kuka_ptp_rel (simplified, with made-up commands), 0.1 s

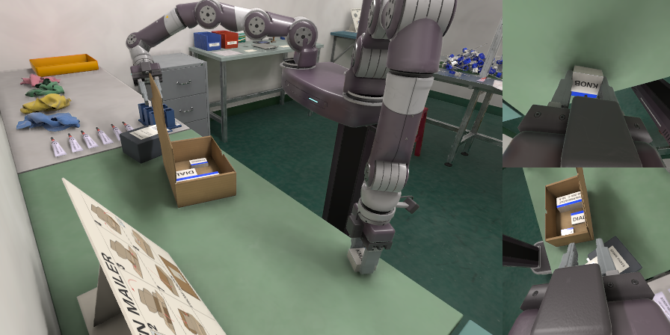R joints 21 79 -12 53 -136 -88 57, 582 -224 199, -4 77 -64, 100 0 -7, 36. L joints 57 48 24 102 1 6 -74, 247 474 18, 0 -1 -100, -28 -96 1, 46. Torso joints 744. Base. Camera 678 839 545, -34 -79 -51, -92 38 2

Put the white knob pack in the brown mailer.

L: PTP_REL {A1 -0.04, A2 -3.41, A3 -0.76, A4 2.04, A5 -0.07, A6 2.18, A7 0.77}
L: GRIP(44.7)
